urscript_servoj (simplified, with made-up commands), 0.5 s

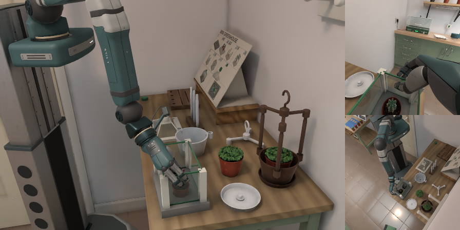R joints 35 71 101 -41 47, 558 -309 124, 52 17 -83, 32 -95 1, 15, tips 15 32 124, 24 62 125, 6 62 126. Torso joints 916. Base. Camera 679 -990 652, -18 88 -43, 98 17 -5
servoj([0.6145, 1.2393, 1.7664, -0.7119, 0.8253])
rq_move(214)
set_thumb([0.015, 0.032, 0.124])
set_index([0.024, 0.062, 0.125])
set_middle([0.006, 0.062, 0.126])
set_torso([0.916])
set_base([0.000, 0.000, 0.0000])

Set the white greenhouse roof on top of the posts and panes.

servoj([0.6149, 1.1525, 1.8314, -0.6907, 0.8250])
set_base([0.000, 0.000, -0.0001])
